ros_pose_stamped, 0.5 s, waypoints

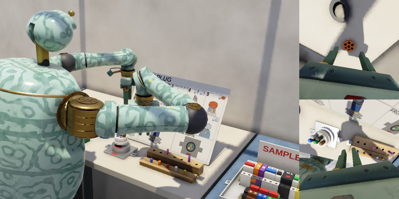R 409 -132 114, 0 -1 -100, 70 -72 1, 18. L 638 236 76, 0 1 -100, 80 61 1, 65. Base. Camera -456 -1060 748, 64 67 -37, 73 -69 2
right_pose: {position: {x: 0.4089, y: -0.1316, z: 0.1141}, orientation: {x: 0.926, y: 0.377, z: -0.001, w: 0.003}}
right_gripper: {position: 0.0181}
left_pose: {position: {x: 0.6380, y: 0.2356, z: 0.0764}, orientation: {x: -0.444, y: -0.896, z: -0.005, w: 0.003}}
left_gripper: {position: 0.0648}
base: {forward: 0.0000, left: 0.0000, turn_left: 0.000}

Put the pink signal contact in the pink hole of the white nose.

right_pose: {position: {x: 0.4375, y: -0.2131, z: 0.0950}, orientation: {x: 0.991, y: 0.136, z: -0.001, w: 0.001}}
left_pose: {position: {x: 0.6378, y: 0.2358, z: 0.0764}, orientation: {x: -0.444, y: -0.896, z: -0.005, w: 0.003}}
base: {forward: 0.0000, left: 0.0002, turn_left: -0.001}
